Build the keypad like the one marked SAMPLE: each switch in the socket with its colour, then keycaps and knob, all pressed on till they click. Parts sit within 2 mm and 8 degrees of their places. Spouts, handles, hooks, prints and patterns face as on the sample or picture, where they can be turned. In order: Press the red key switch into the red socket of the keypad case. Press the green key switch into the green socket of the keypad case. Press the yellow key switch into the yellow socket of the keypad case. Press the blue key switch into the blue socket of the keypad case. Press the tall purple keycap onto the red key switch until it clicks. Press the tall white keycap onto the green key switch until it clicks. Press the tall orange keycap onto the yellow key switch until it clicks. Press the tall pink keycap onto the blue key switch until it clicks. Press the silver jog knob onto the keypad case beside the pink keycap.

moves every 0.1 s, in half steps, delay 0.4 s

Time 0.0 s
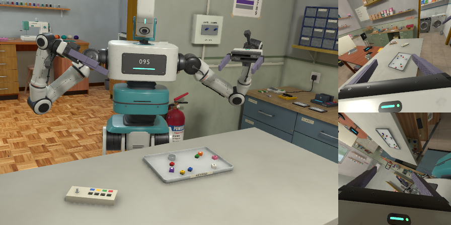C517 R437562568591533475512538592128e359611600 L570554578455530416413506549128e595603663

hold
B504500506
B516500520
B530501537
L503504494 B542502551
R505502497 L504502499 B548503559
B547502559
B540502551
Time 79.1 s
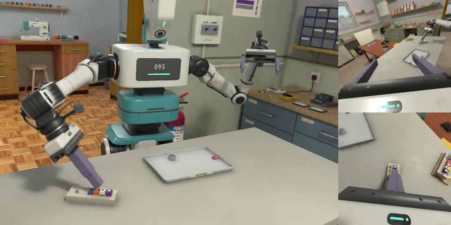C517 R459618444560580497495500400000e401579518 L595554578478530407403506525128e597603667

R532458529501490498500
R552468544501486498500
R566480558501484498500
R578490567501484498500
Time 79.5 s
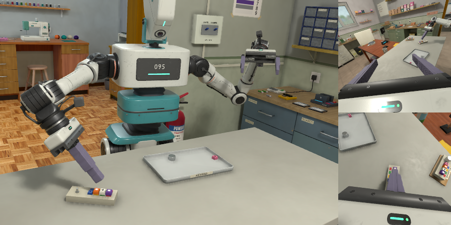C517 R460613445561579498496501400000e401577517 L595554578478530407403506525128e597603667

R585494571501484496500
R586498574501484496500e513516498
R586498574501484496500e518514498
R584500573501484496500e525514496
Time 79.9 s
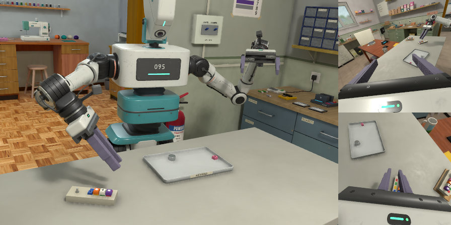C517 R475606457561579505508501400026e402579517 L595554578478530407403506525128e597603667

R586500574501482496500
R586500574501484496500
R584500573501484496500
R584500573501484496500
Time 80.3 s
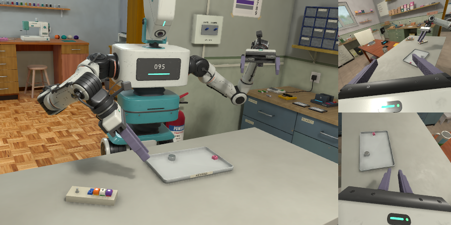C517 R491606472562578512518501402026e404582517 L595554578478530407403506525128e597603667

R585500571501484498500
R584500573501484498500
R586500574501484496500
R584502573501484496500
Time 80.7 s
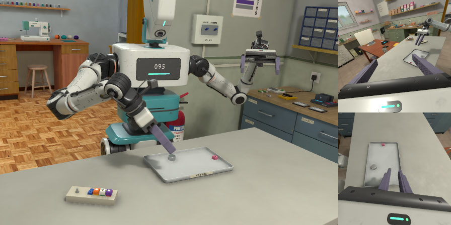C517 R510606488562576520530501405026e413585516 L595554578478530407403506525128e597603667

R583506570501484496500e563500502
R578512567501484496500
R570518559501486498500
R557524548501486498500
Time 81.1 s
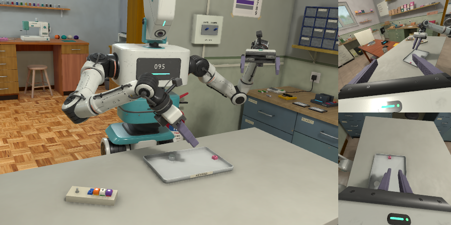C517 R531606506560575529543501410026e429587515 L595554578478530407403506525128e597603667

R542528537499488496500
R527532525499490497500
R518530515501494498500
R508526507
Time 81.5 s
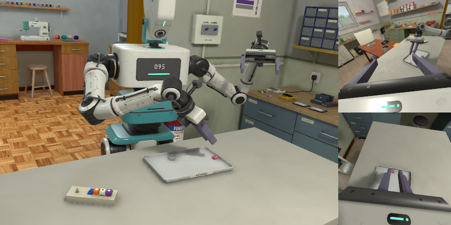C517 R545609518557574536552501415026e439588516 L595554578478530407403506525128e597603667

R501522503
R500512500
hold
hold
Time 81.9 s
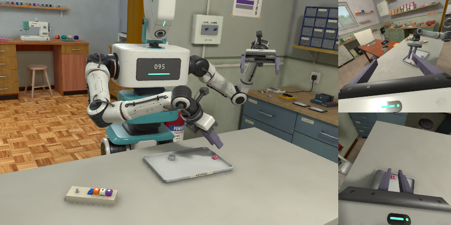C517 R551616523556573540558500418026e446591519 L595554578478530407403506525128e597603667

hold
R499518497
R499534497500498500500
R499536497
R501526498
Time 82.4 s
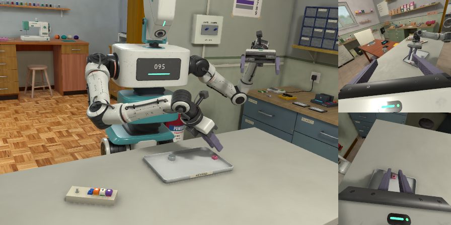C517 R551618523556573540558500418026e445592519 L595554578478530407403506525128e597603667

R500518500
R500510500
R500504500
hold
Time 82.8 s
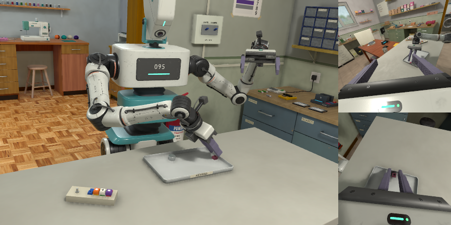C517 R551623523556573540558500419026e445595520 L595554578478530407403506525128e597603667

R500500500500500500474
hold
hold
hold
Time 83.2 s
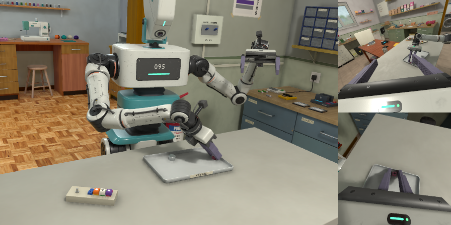C517 R551626523556573540558500419026e445596521 L595554578478530407403506525128e597603667

hold
hold
hold
hold
R500476500
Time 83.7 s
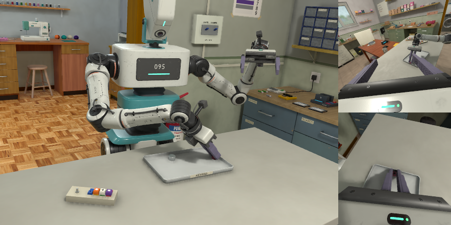C517 R551626523556573540558500419015e445596521 L595554578478530407403506525128e597603667

R497452497500502500500
R485444488499506502500
R468448476499510502500
R451458459500512500500
R436474447501512498500e437490486
R426486441501514498500
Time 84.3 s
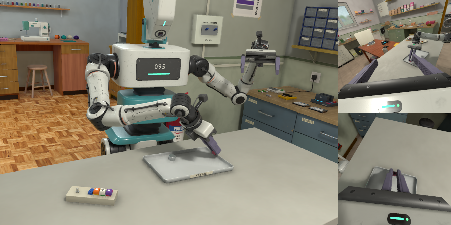C517 R550618522556573539556500417015e444593519 L595554578478530407403506525128e597603667

R421492437500514500500
R419498435502514501500
R420500433502514501500
R418500434499514502500
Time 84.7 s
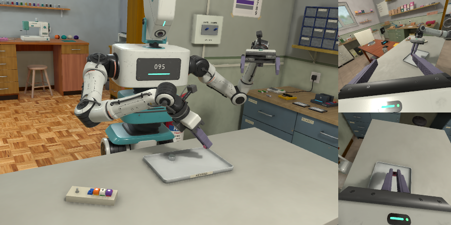C517 R539611512560573533549499413015e436590517 L595554578478530407403506525128e597603667

R417500436499514502500
R419500435500514500500
R420500433500514500500
R418502434500514500500
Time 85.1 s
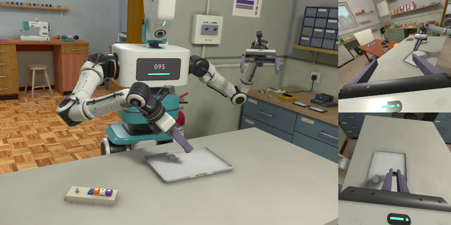C517 R521611498563572527539500408015e421590517 L595554578478530407403506525128e597603667

R418502434499516502500e455484507
R419500435499516502500e459482507
R419498435500514500500e468484506
R420500433500514500500e475486506
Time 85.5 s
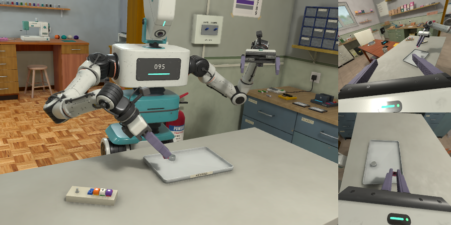C517 R503611484566572520529500404015e409589518 L595554578478530407403506525128e597603667

R420502433500514500500
R418502434499516502500
R419502435499516502500
R424506439499514502500
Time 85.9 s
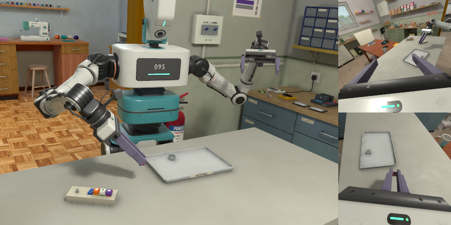C517 R482611467568573512517500401015e399585520 L595554578478530407403506525128e597603667

R434508446498514499500
R445512457497514501500
R457512465499512502500
R473514475500510500500
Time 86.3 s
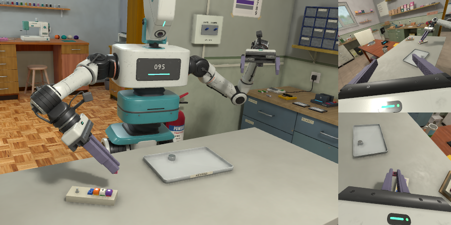C517 R467611455569573505507501400015e397583520 L595554578478530407403506525128e597603667

R484516486500506500500
R492514493499504502500
R499510497
R500506500500500500500
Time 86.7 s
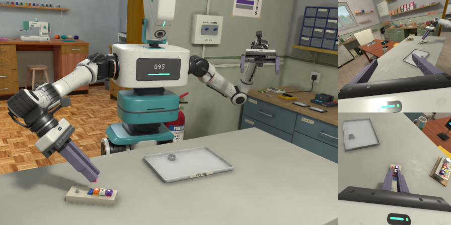C517 R456613446569573499498500400015e397580519 L595554578478530407403506525128e597603667

hold
hold
hold
R502508501
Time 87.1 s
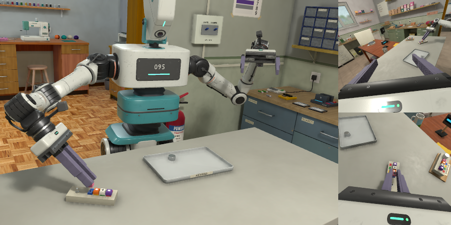C517 R454616444568573497495500400015e397581520 L595554578478530407403506525128e597603667

R502516501
R500518500501500498500
R500514500
R499514502500500500500
R497518501501500503500
